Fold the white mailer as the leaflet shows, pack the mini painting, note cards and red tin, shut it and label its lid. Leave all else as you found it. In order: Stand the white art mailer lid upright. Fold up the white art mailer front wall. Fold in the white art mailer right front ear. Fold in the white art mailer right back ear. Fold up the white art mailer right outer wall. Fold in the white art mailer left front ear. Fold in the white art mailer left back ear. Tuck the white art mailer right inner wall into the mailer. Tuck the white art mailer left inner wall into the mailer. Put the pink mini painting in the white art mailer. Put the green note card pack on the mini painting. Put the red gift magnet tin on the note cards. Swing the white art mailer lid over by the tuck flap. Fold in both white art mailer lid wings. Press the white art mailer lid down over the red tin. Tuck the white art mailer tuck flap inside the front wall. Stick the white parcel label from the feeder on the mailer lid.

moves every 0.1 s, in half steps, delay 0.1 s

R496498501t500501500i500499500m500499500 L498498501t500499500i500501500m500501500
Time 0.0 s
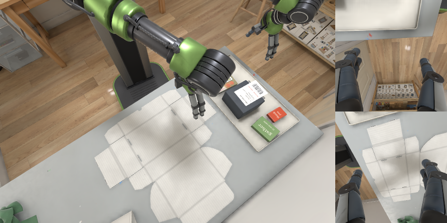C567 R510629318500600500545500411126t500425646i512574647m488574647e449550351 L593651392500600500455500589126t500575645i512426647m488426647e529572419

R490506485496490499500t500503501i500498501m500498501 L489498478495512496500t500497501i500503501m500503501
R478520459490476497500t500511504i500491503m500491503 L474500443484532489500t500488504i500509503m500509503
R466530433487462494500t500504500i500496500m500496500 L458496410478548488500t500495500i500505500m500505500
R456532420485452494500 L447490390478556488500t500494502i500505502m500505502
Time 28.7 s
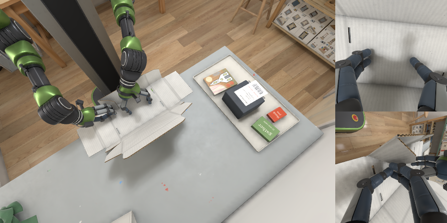C567 R428671324563565542554424536000t500496644i512504646m488504646e351606373 L457674331516597482417503444085t500551645i512449647m488448646e444607434

R503498482504500495500
R489492441511500484500 Lm500504502
R473486416511500482500 Lt500504501
R459482408510500486500t500501500i500499500
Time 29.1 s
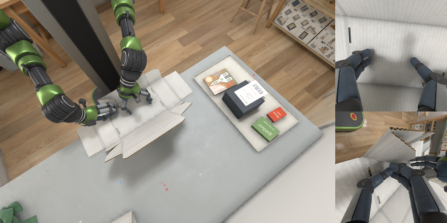C567 R429671322565563543552422535000t500496644i512505646m488504646e351606372 L457674331516597482417503444086t500551645i512449647m488448646e444607434

R447478411
R439478411 Lm500504501
R439474403497500495500 L499520502
R440472393496500493500
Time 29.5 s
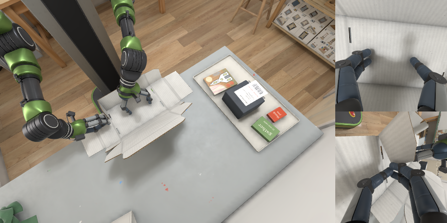C567 R422668308568558545549419532000t500496644i512505646m488504646e355607366 L457674331516597482417503444085t500551646i512449647m488448647e444607434

R447470384494500492500 Lm500505501
R458472379494500492500
R486478376493500494500
R517486378 Lt500505500
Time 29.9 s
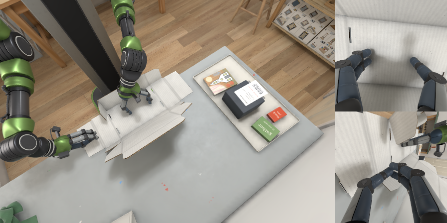C567 R414663291570556543545417535000t500496644i512505646m488504646e358606356 L457674331516597482417503444085t500551646i512449647m488448647e444607434

R543492379
R560498386
R574508412
R581520447500500500500
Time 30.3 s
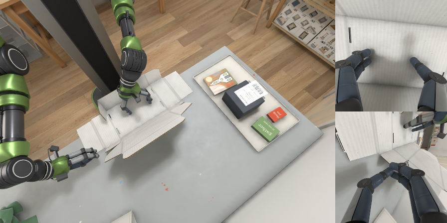C567 R420662272571556543543417536000t500496644i512505646m488504646e363601338 L457674331516597482417503444085t500551646i512449647m488448647e444607434

R587534493
R583540529 Lm500506501
R544530560t500501500 Lt500506499
R497514580
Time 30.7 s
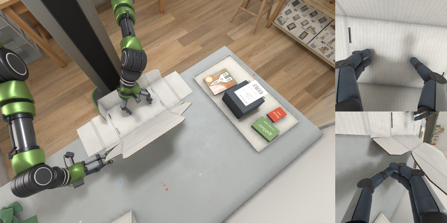C567 R433667271571556543543417536000t500496644i512505646m488504646e369596328 L457674331515597482417503444085t500551646i512449647m488448647e443607434

R469500593
R465494605498500499500m500499500
R484494612494500498500m500499499
R506498616490500499500
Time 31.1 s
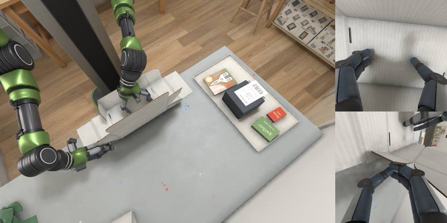C567 R430668284571556542544418536000t500496644i512504646m488504647e365602342 L457674331516597482417503444086t500552645i512449647m488449646e444607434

R530504610485502502500
R551510601479502502500 Lt500506500
R571518582472502503500
R583524560468502502500m500501501
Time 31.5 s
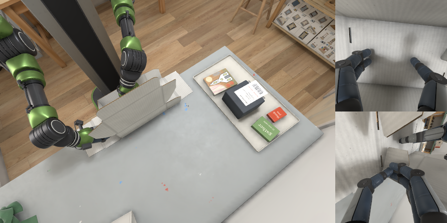C567 R434668301570561537545422543000t500496645i512504646m488503645e359606359 L457674331516597482417503444086t500552645i512449647m488449646e444607434

R567520535475502501500 Lm500506501
R541512517485502500500
R517506505 Lt500505500
Lt500505501
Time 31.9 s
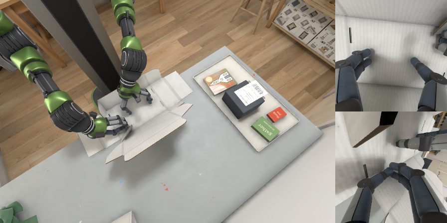C567 R444671307570565528546428552000t500496645i512505646m488504646e357606364 L457674331516597482417503444086t500552645i512449647m488449646e444607434

hold
hold
hold
Lm500506502
hold
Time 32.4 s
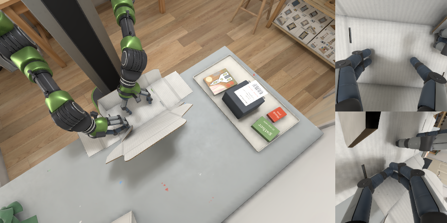C567 R444672307570565528546428552000t500496645i512505646m488504646e357606364 L457674331515597481417502444086t500552646i512449647m488449646e443607434

hold
R499502496
Lm500504500
Lt500498500i500503500
R501502496 Lt500494500i500506500m500506500
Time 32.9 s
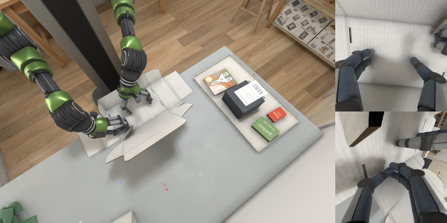C567 R444672307570565528546428552000t500496645i512505646m488504646e357606364 L457674331516597482417503444086t500552646i512449647m488449647e444607434

Lt500491499i500507500m500508500
Lt500493500i500504501m500507501
Lt500496500i500500501m500506501
Lt500498501i500497500m500506501
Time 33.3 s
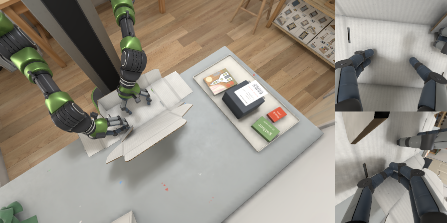C567 R444672306571565528546428552000t500496645i512505646m488504646e358606364 L457674330515597481417503444081t500550645i512455647m488447646e444607434

R488496497504500499500 Lt500500501i500496500m500505501
R461488490515498500500 Lm500504501
R435484480521498499500
R415484469521498498500 Lt500500501i500498500
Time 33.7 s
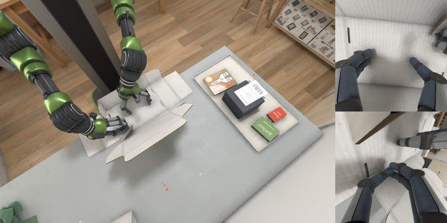C567 R442671306571565529546427551000t500496645i512505646m488504646e357606364 L457674331515597481417502444083t500550645i512452647m488447646e444607434

R407488462519498497500 Lm500503501
R403492459516498496500 Lt500501500
R402496473514502495500
R399496504514508495500t500497500i500502500m500502500
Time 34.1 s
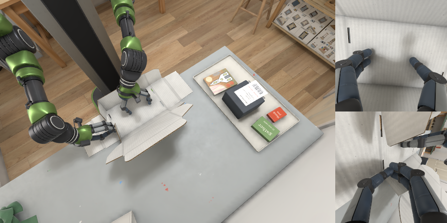C567 R429669301571560537544421543000t500496645i512505646m488504646e357606362 L457674331515597481417502444084t500550645i512450647m488447646e444607434

R397496536514516495500t500491501i500507501m500508501
R395494558511522497500t500489501i500508501m500510501
R397496567512524495500
R401500568512526495500t500493500i500507500m500507500
